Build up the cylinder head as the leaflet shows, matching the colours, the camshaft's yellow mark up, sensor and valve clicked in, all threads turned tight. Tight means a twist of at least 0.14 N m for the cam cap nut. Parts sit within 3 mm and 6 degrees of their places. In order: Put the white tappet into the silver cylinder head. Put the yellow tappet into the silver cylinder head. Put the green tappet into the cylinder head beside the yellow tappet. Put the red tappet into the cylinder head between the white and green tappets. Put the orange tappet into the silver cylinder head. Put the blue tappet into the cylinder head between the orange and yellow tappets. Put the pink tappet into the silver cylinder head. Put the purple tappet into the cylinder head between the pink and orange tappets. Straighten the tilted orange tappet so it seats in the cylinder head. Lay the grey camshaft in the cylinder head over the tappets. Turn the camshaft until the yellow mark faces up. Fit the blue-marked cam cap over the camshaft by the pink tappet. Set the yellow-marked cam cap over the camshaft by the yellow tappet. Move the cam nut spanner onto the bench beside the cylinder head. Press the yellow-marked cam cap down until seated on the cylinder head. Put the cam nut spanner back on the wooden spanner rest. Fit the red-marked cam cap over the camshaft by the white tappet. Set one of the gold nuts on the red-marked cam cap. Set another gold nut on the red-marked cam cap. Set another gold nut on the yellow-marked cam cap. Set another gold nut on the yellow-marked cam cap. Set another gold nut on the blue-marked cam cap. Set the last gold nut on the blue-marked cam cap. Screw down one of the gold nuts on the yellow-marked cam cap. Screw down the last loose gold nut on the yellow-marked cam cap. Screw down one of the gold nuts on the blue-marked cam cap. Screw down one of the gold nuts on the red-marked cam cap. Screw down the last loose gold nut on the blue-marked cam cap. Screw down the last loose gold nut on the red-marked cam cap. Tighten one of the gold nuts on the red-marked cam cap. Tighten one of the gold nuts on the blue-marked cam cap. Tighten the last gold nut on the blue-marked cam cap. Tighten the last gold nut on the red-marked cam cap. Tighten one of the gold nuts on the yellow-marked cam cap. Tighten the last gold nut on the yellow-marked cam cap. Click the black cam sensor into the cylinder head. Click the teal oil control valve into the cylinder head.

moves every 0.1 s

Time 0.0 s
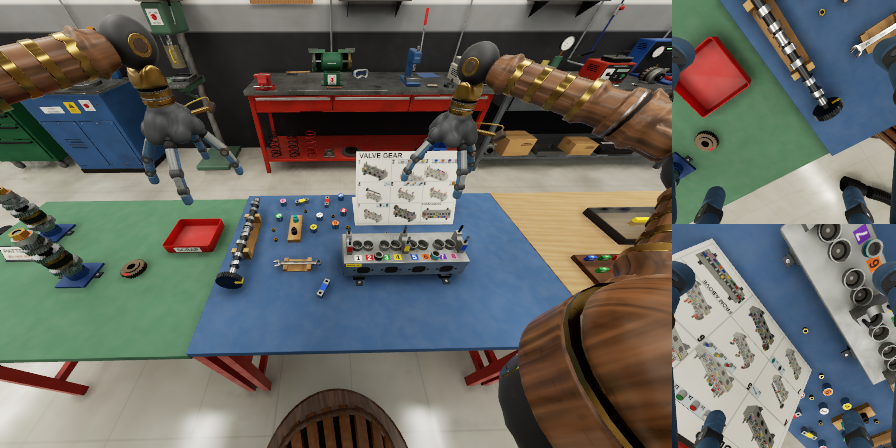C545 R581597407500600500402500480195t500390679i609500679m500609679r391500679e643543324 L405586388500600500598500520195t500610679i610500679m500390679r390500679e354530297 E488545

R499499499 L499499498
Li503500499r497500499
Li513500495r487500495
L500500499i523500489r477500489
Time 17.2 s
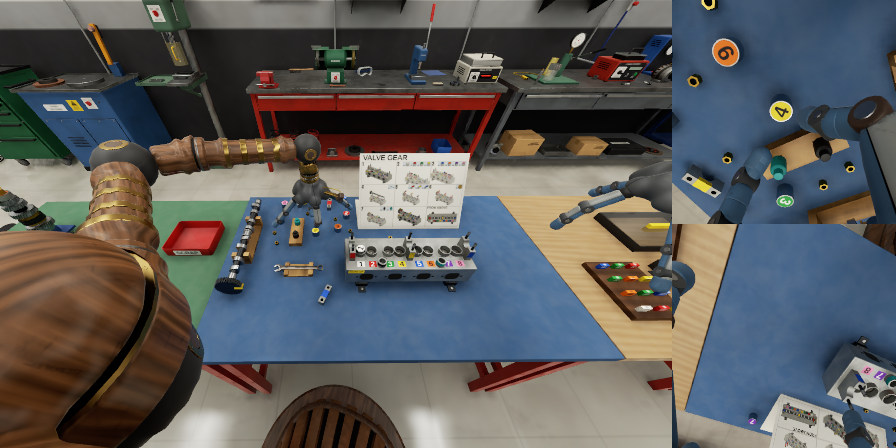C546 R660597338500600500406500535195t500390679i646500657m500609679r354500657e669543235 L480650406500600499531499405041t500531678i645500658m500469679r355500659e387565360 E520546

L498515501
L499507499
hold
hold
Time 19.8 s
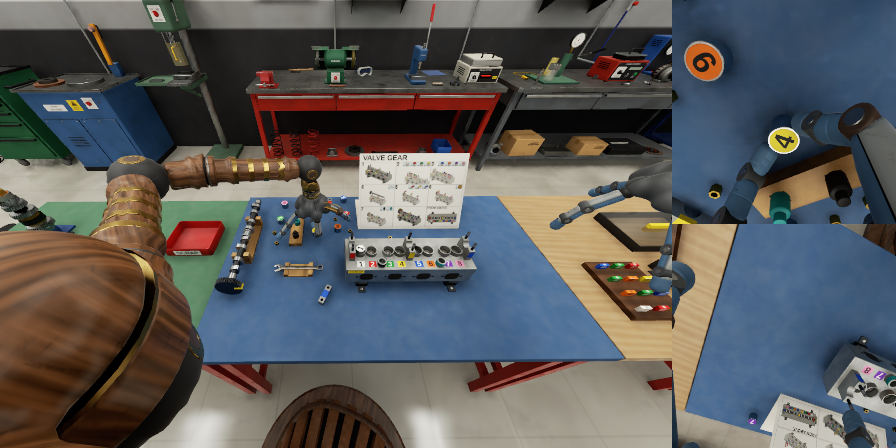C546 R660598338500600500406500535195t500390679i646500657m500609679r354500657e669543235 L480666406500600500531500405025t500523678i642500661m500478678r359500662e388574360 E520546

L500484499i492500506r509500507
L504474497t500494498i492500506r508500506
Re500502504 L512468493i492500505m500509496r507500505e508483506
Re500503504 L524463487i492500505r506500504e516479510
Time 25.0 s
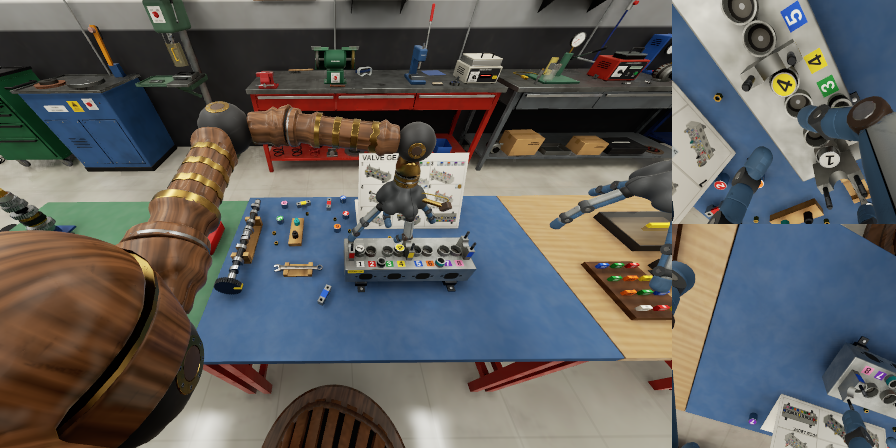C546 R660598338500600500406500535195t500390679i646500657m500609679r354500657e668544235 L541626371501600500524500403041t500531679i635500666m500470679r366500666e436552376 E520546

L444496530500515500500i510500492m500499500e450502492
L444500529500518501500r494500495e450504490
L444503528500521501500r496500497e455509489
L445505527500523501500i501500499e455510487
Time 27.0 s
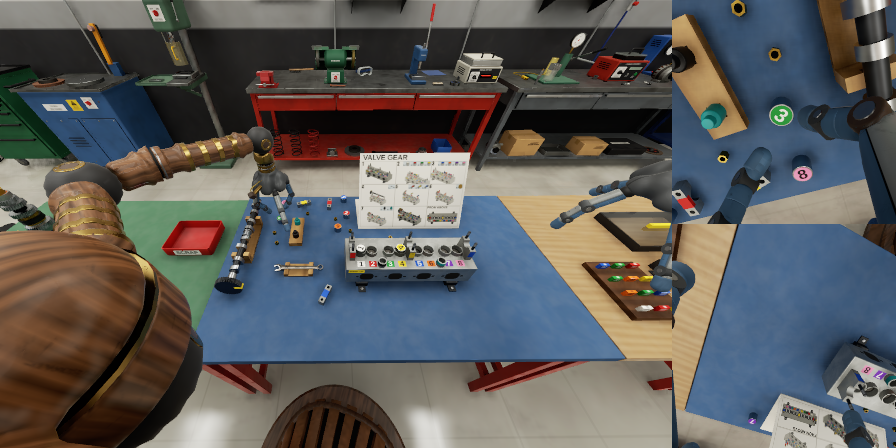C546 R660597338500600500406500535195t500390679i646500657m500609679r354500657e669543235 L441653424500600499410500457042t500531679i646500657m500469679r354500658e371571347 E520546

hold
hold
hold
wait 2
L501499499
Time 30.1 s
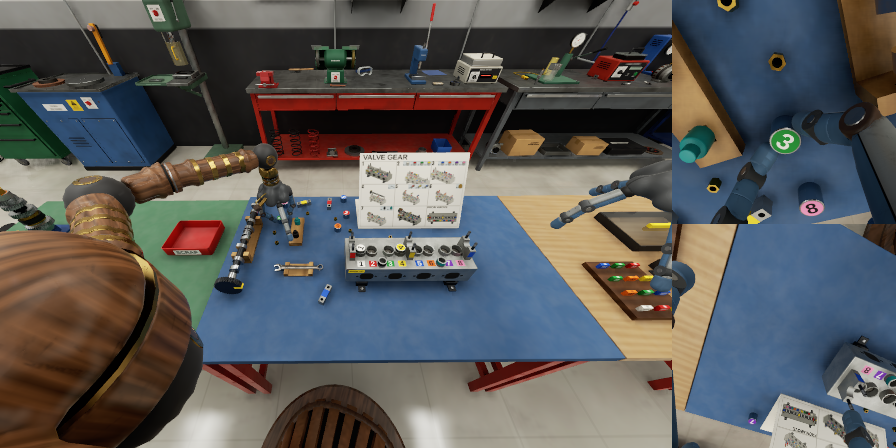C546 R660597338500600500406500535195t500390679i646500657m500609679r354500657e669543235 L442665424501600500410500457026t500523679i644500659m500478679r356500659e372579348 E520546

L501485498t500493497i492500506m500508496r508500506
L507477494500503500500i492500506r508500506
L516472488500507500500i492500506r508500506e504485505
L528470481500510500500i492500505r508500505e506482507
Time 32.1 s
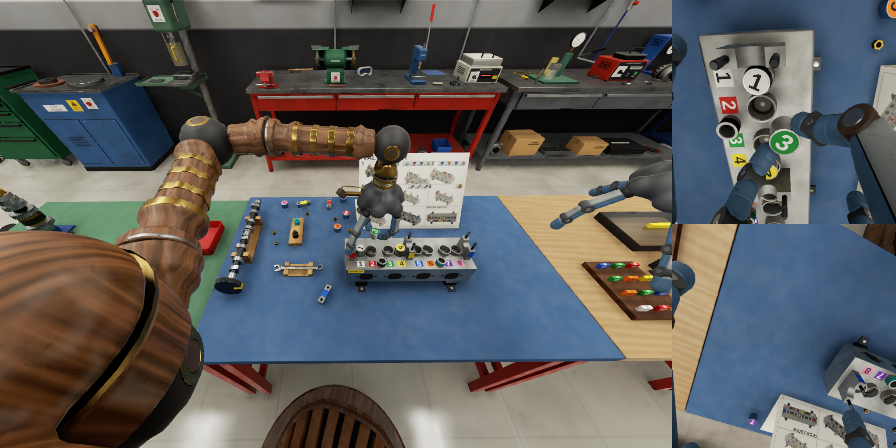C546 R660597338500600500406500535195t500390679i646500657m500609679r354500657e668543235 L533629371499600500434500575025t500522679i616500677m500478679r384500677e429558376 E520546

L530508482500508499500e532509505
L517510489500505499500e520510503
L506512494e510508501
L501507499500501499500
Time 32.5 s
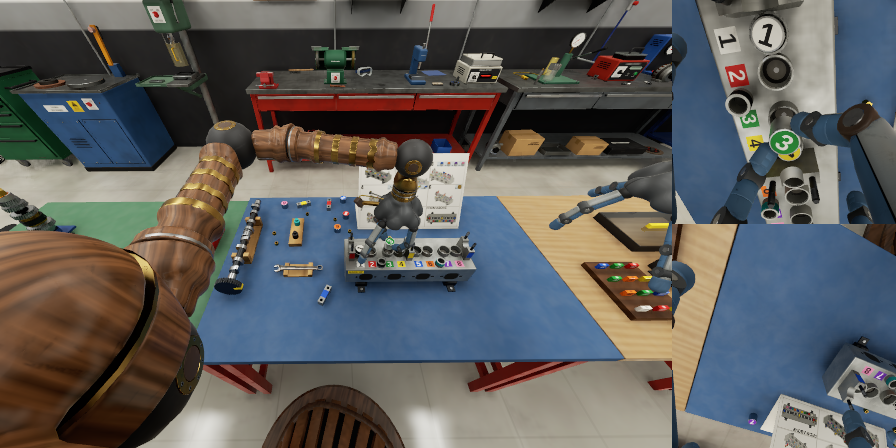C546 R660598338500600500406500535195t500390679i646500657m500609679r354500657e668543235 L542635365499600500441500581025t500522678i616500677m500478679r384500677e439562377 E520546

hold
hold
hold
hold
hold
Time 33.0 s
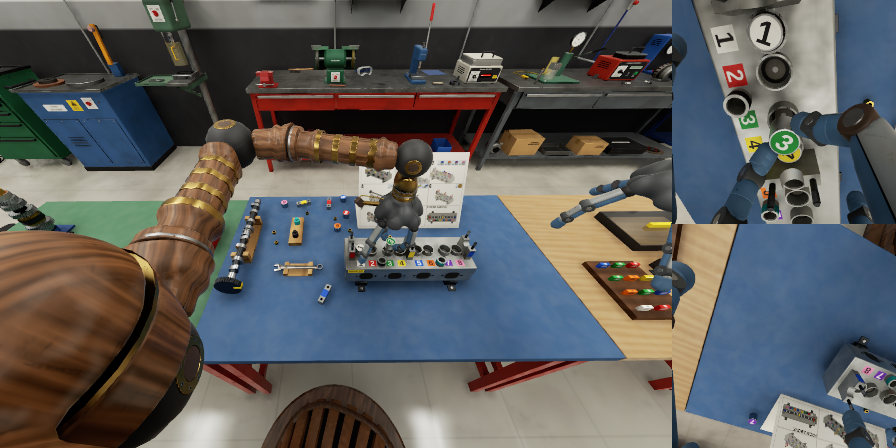C546 R660597338500600500406500535195t500390679i646500657m500609679r354500657e668543235 L543635365500600500441500581025t500522679i616500677m500478679r384500677e439562377 E520546

L497499499
hold
hold
hold
L499503499
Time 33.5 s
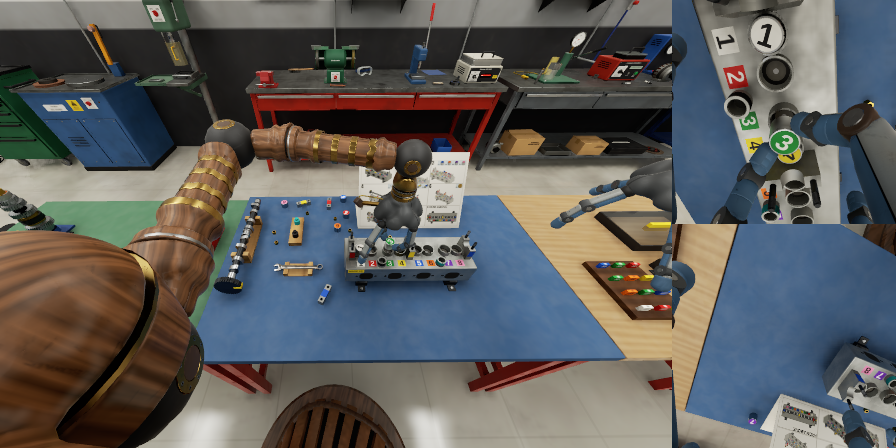C546 R660597338500600500406500535195t500390679i646500657m500609679r354500657e668543235 L542634365500600500441500581025t500522679i616500677m500478679r384500677e438562377 E520546

L499507499
L499509499
L499510499
L499510499
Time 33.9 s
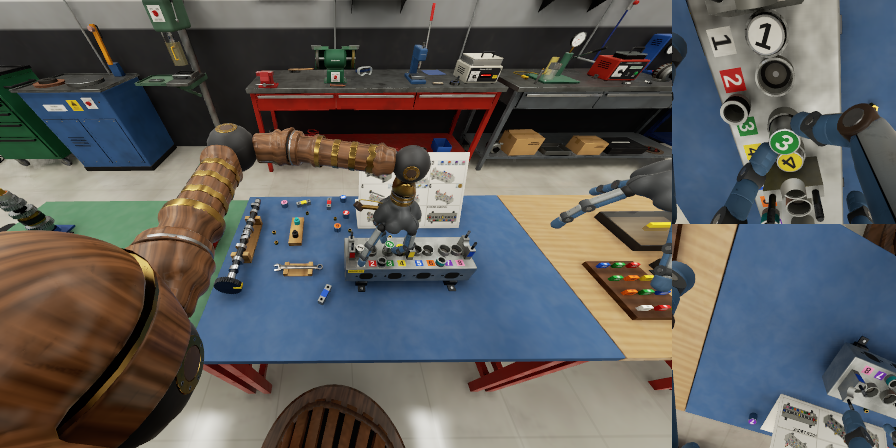C546 R660597338500600500406500535195t500390679i646500657m500609679r354500657e668543235 L542639365500600499441500581025t500522679i616500677m500478679r384500677e439564377 E520546

L499509499
hold
hold
L498500500
hold
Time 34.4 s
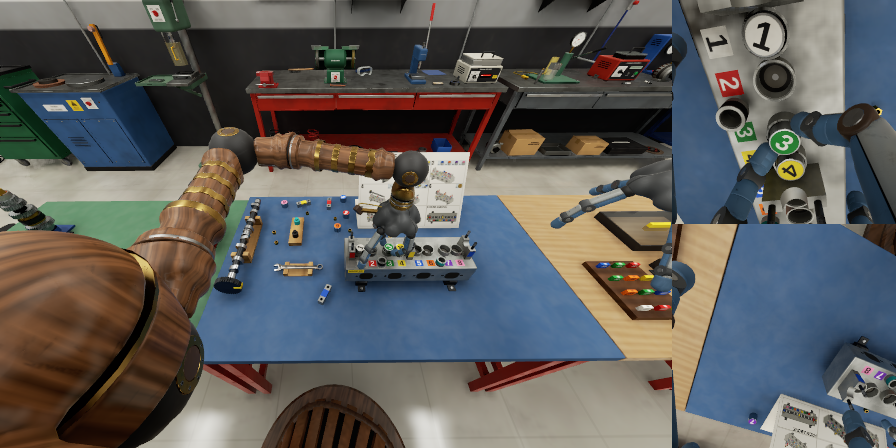C546 R660597338500600500406500535195t500390679i646500657m500609679r354500657e668543235 L542641365500600499441500581025t500522678i616500677m500478679r384500677e439566377 E520546

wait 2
Lt500497499m500504498r501500500
L499499499t500501500m500501500r499500500
L499497499m500499500r499500500
L499495499t500502500m500498500
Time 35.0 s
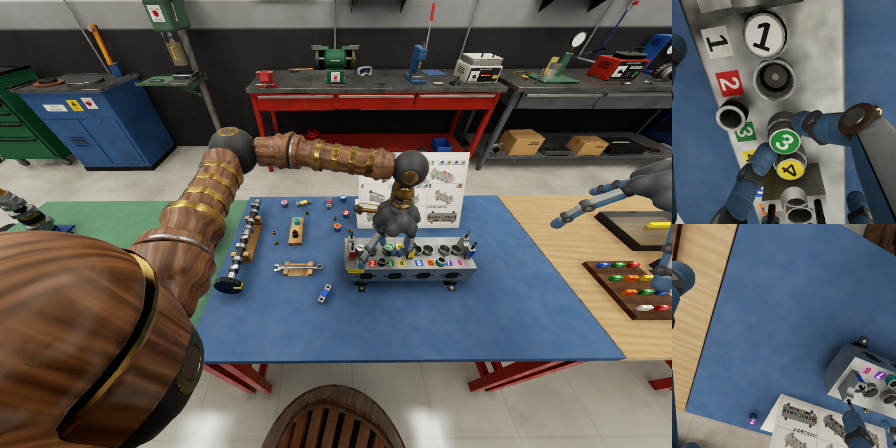C546 R660597338500600500406500535195t500390679i646500657m500609679r354500657e668543235 L542641365500600499441500581027t500524679i616500677m500477679r383500677e439566377 E520546

L499490499m500498500r501500500
L497483500t500503500m500497500e498491500
L489479506t500506500i512500494m500494500r488500494e490488499
L478478514i517500491m500494500r480500489e481487497
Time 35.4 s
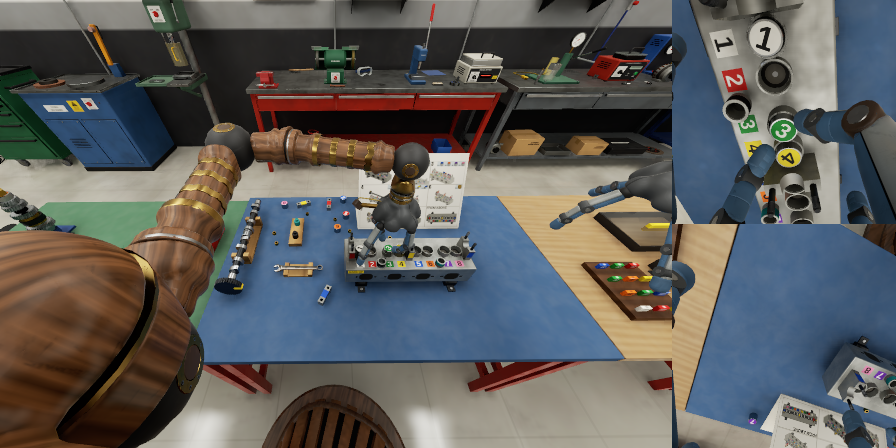C546 R660598338500600500406500535195t500390679i646500657m500609679r354500657e668543235 L541635366500600500441500581034t500527679i618500676m500473679r381500676e436563377 E520546

L464483523499499501500t500504500i521500487r478500486e467493496
L453486531498499502500i516500489e460495493
L448492536494498507500i513500490r489500491e470496494
L447496538490497512500i508500493e484496496
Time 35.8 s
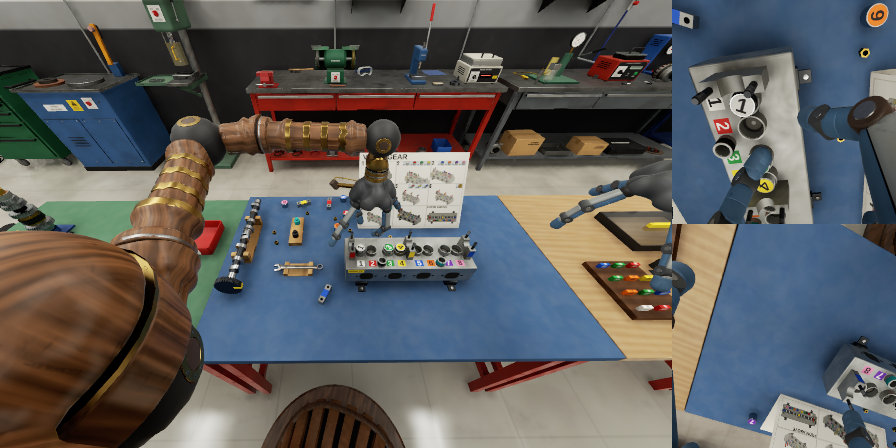C546 R660597338500600500406500535195t500390679i646500657m500609679r354500657e669543235 L522629379495600495440501580042t500531679i641500662m500469679r359500662e421559374 E520546

L449497540487497516500i505500496r495500496e498492499
L449502540487497518500e510478500
L451505540489497516500r499500499e516467500
L455510538492497513500e517474500
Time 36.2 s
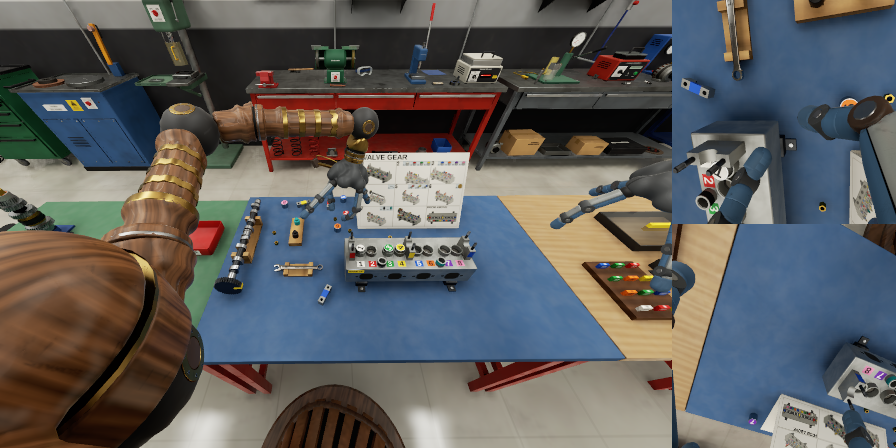C546 R660597338500600500406500535195t500390679i646500657m500609679r354500657e668543235 L500630396474593476436502577042t500531679i646500658m500469679r354500658e422551373 E520546

L469521527496498507500e515491502
L485530514500500503500e510506503
L494529504i500500499e507514504
L498523500e505513503
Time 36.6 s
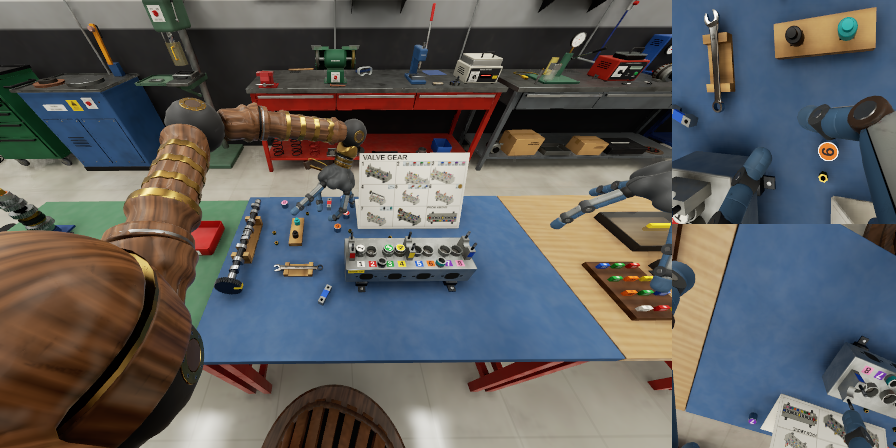C546 R660597338500600500406500535195t500390679i646500657m500609679r354500657e669543235 L491641404468590472435501576042t500531679i645500658m500469679r354500658e425551374 E520546

L499512499i501500499
hold
hold
hold
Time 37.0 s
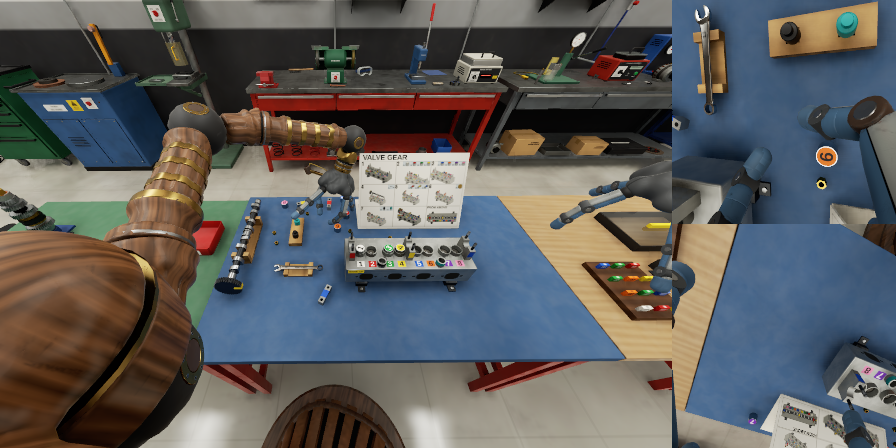C546 R660597338500600500406500535195t500390679i646500657m500609679r354500657e669543235 L491644404468591473435500576042t500531679i646500657m500469679r354500658e425552374 E520546

hold
hold
L500506500t500502500m500498500
L500513499
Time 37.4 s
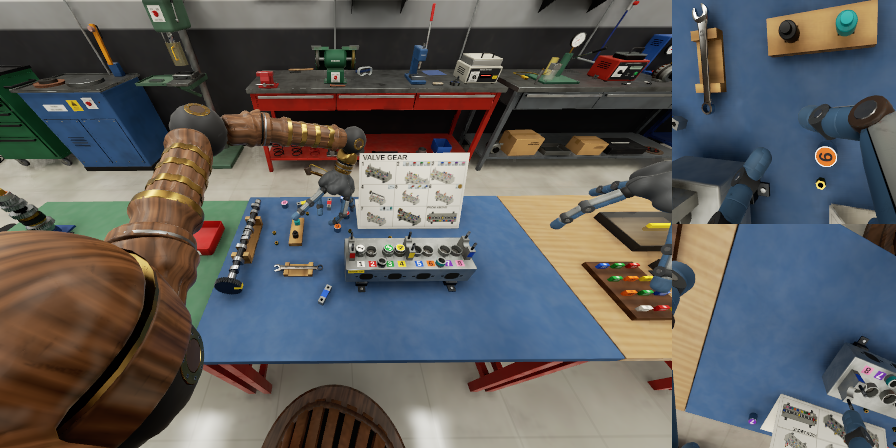C546 R660597338500600500406500535195t500390679i646500657m500609679r354500657e669543235 L491646404468591473435500576044t500532679i646500657m500468679r354500658e425553374 E520546

L499522499t500501500
L499526500500500499500e506517503
L499524499e507515503
L499518500e506511502
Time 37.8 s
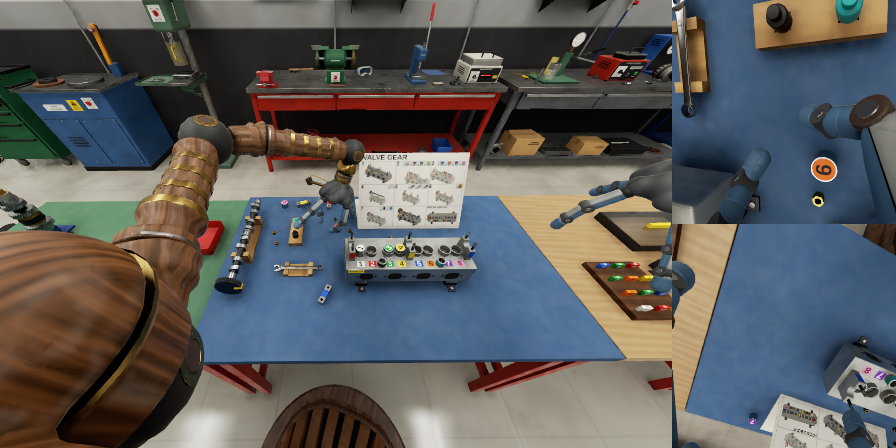C546 R660597338500600500406500535195t500390679i646500657m500609679r354500657e669543235 L492656404468591472435501576046t500533679i646500657m500467679r354500658e426558375 E520546

L496509501e502508501
L493502503
L489499505
L487500506
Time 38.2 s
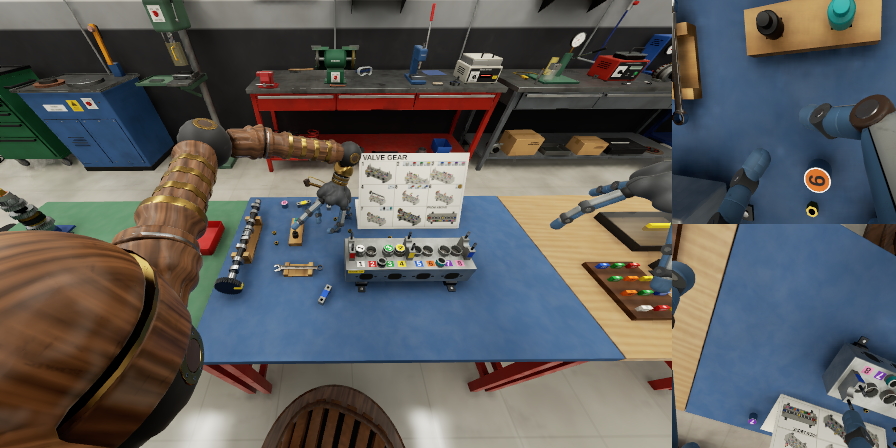C546 R660597338500600500406500535195t500390679i646500657m500609679r354500657e669543235 L488658406468591472435501576046t500533679i646500657m500467679r354500658e425560375 E520546

L485500508
L484499509
L485499509e499500500
L487499508e500499500
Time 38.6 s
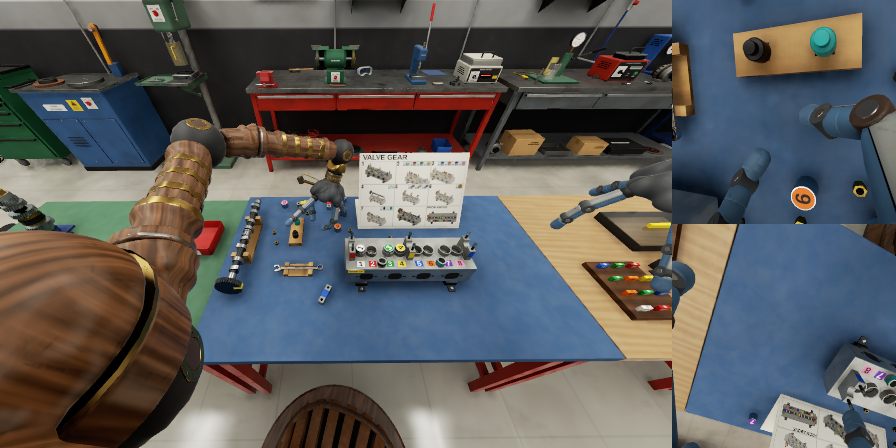C546 R660597338500600500406500535195t500390679i646500657m500609679r354500657e669543235 L483657410468591472435501576046t500533679i646500657m500467679r354500658e422560374 E520546

L489499506
L492498504
L497494501
L501488498r499501500
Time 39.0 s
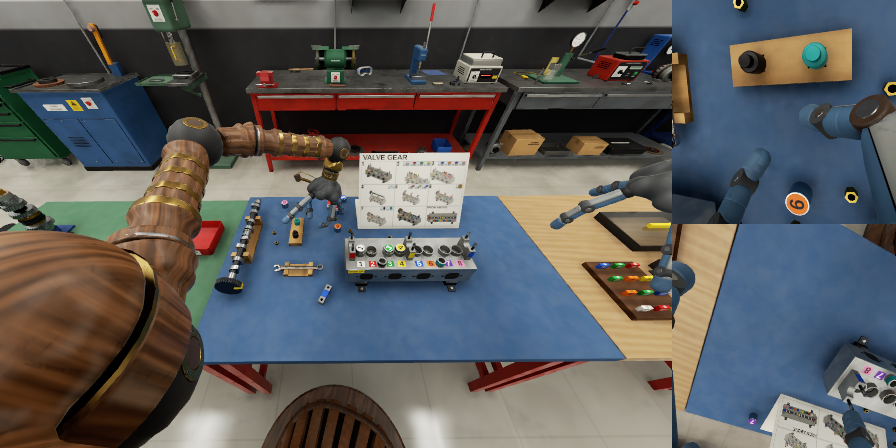C546 R660597338500600500406500535195t500390679i646500657m500609679r354500657e669543235 L481656411469591472435501576046t500533679i646500657m500467679r354500658e421559374 E520546

L502484497
L501483499501498500500
L503482506505490501500r501500501e505488500
L507482513509481501500
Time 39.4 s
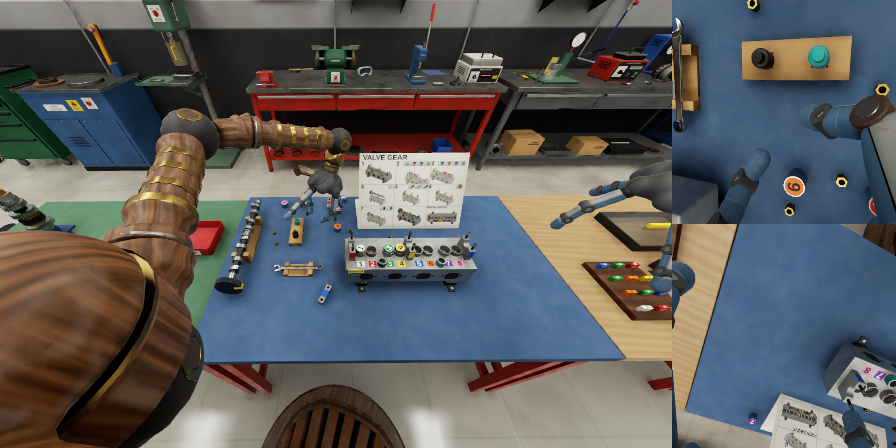C546 R660597338500600500406500535195t500390679i646500657m500609679r354500657e669543235 L482649413470592474427496569046t500533679i646500657m500467679r354500658e420555374 E520546

L511485519513474501500
L512489522515468501500e506492500
L512494523515464500500e505494500
L512497522515463498500e502497500
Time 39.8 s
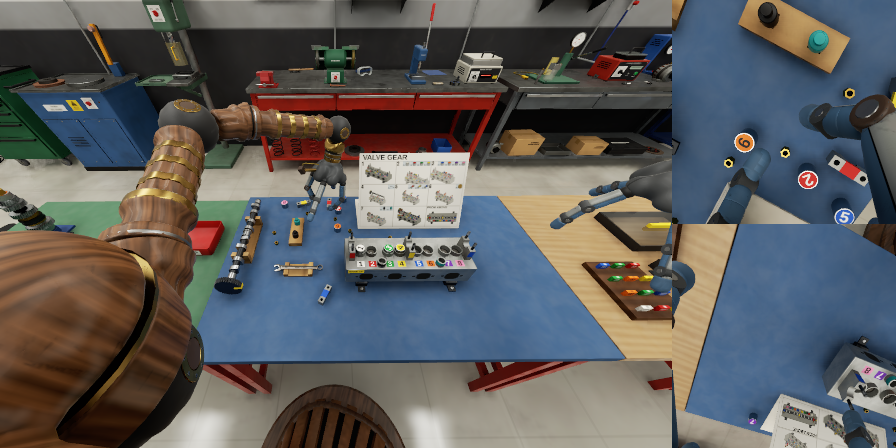C546 R660597338500600500406500535195t500390679i646500657m500609679r354500657e669543235 L488645423480596482404485523046t500533679i646500657m500467679r354500658e421550373 E520546

L513499522515462497500e501499500
L513501521514461496500e502500501
L514504520511462495500e504504502
L515507519510465495500e505506502
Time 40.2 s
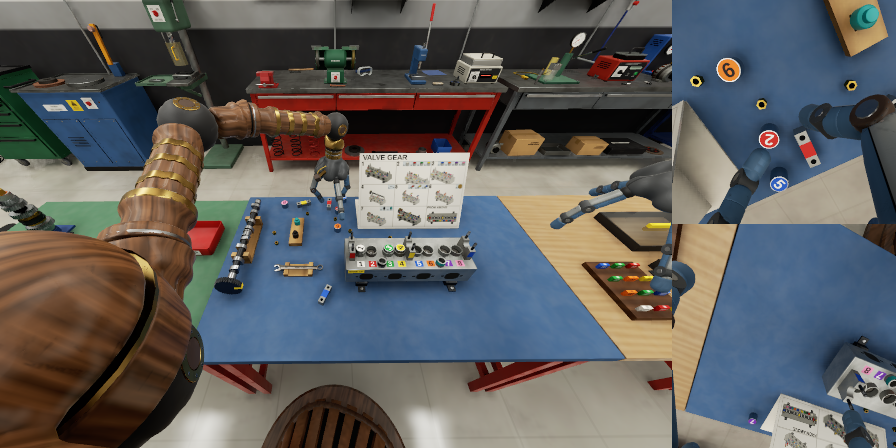C546 R660597338500600500406500535195t500390679i646500657m500609679r354500657e669543235 L495646433493599493407491464046t500533679i646500657m500467679r354500658e422549373 E520546

L515511516508470495500e505509502
L513512511506476495500e504510502
L508513506504484496500e505510503
L503512502503492498500
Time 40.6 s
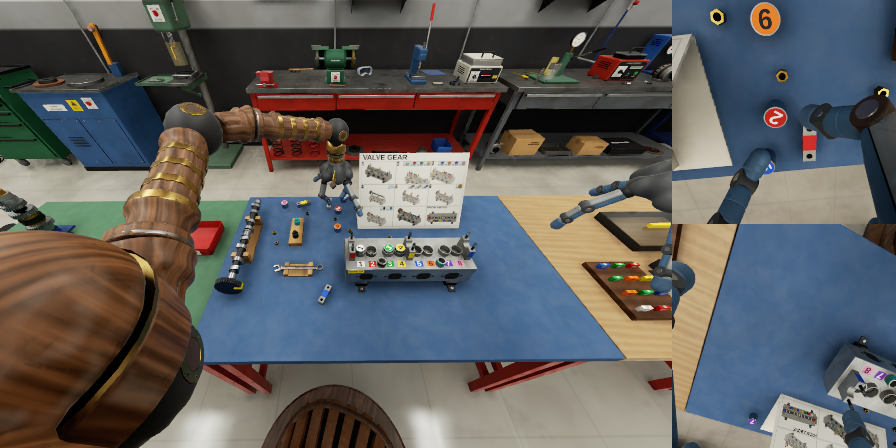C546 R660597338500600500406500535195t500390679i646500657m500609679r354500657e669543235 L501652438499600499423499436046t500533679i646500657m500467679r354500658e423552374 E520546

L500508499501497499500
hold
hold
hold
L501505500499500499500
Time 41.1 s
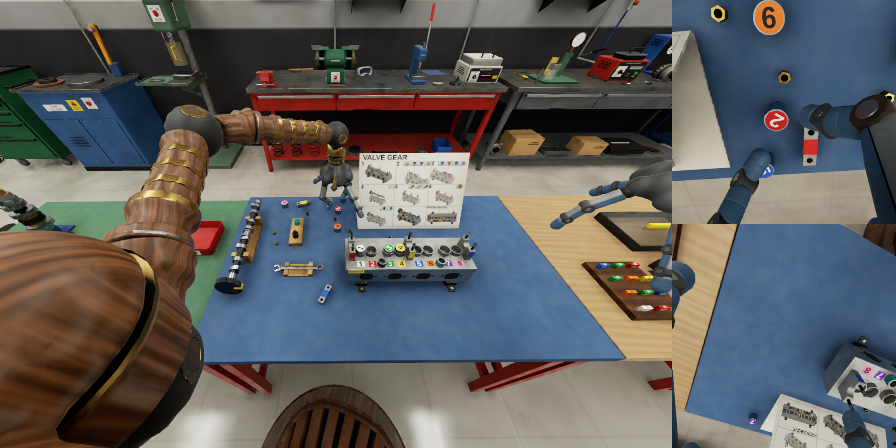C546 R660597338500600500406500535195t500390679i646500657m500609679r354500657e669543235 L501653438500600499424500435046t500533679i646500657m500467679r354500658e423553374 E520546

L502512501498500497500
L503519502497500496500
L503522502497500497500
L503521501e509518502
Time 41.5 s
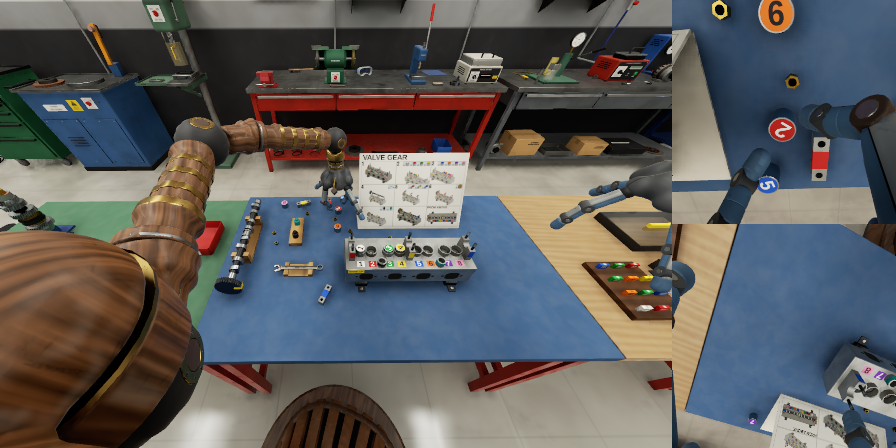C546 R660597338500600500406500535195t500390679i646500657m500609679r354500657e669543235 L503661438504600495424500435046t500533679i646500657m500467679r354500658e424561375 E520546

L501515500500500499500e508510502
L499507499e504506501
hold
hold
